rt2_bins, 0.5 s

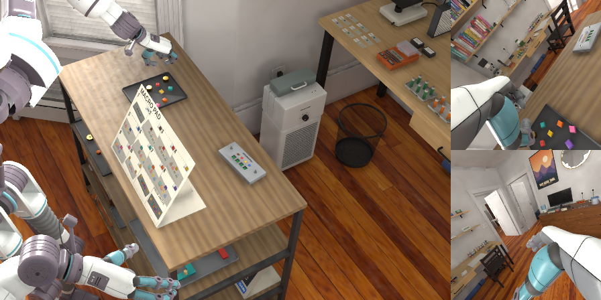R 653 -322 511, 41 70 -58, 88 -48 4, 119, tips 21 -14 152, 30 130 154, 6 130 155. L 251 691 183, -8 18 -98, -88 -47 -1, 14, tips 24 -34 133, 26 -82 135, 9 -54 93. Base. Camera 990 -926 1702, -18 63 -75, 95 30 2

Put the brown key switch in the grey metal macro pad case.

0 128 128 128 128 128 128 0 128 128 128 128 128 128 128 128 128 68 165 73 158 151 118 225 128 128 128 128 128 128 128 128 128 128 128 128
